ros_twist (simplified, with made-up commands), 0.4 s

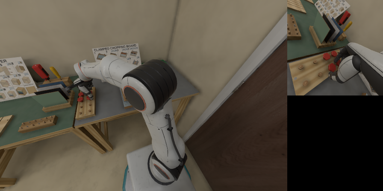R 611 360 76, 1 0 -100, 82 57 1, 28, tips 21 32 177, 21 101 178, 9 62 105, -14 57 94, -30 55 85. Base. Head -19 47. Camera 17 131 595, 65 -23 -73, -33 -94 0

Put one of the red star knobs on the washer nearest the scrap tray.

twist: {linear: {x: 0.001, y: 0.002, z: -0.026}, angular: {x: 0.00, y: 0.01, z: 0.00}}
gripper: {position: 0.018}
thumb: {thumb_x: 0.000, thumb_y: 0.015, thumb_z: 0.000}
index: {index_x: 0.001, index_y: -0.017, index_z: 0.000}
middle: {middle_x: 0.000, middle_y: 0.000, middle_z: 0.000}
ring: {ring_x: 0.000, ring_y: 0.000, ring_z: 0.000}
little: {little_x: 0.000, little_y: 0.000, little_z: 0.000}
cmd_vel: {linear: {x: 0.000, y: 0.000}, angular: {z: 0.000}}
head: {pan: 0.00, tilt: 0.00}
